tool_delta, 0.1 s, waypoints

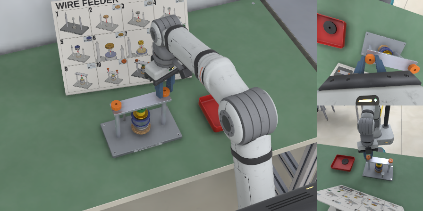R 38 1085 979, 0 100 0, -76 0 -65, 28. Camera 2099, 1 76 65, 100 -2 0

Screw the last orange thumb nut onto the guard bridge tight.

R500500501500500441508
